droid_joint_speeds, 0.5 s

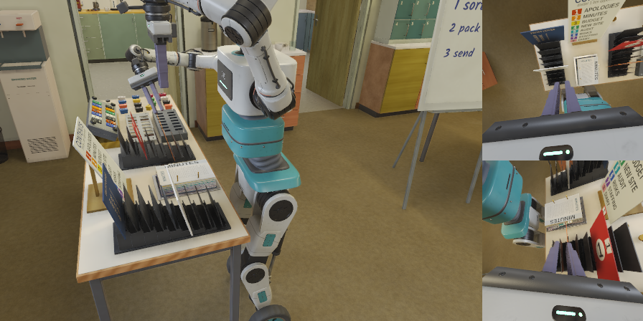R joints 58 70 -47 99 -61 102 -43, 364 -284 1030, -27 54 -79, 91 -13 -40, 18. L joints 150 31 -111 94 -40 101 -118, 361 146 1267, 0 0 -100, 6 -100 0, 14. Torso joints 399. Base. Camera 425 1107 1540, -26 -83 -49, -96 29 3

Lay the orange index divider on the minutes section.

[0.04, 0.02, -0.02, -0.16, -0.44, 0.23, -0.68, 0.86, 0.00, 0.00, 0.00, 0.00, 0.00, 0.00, 0.00, 0.89, 0.000, 0.000, 0.000, 0.000]
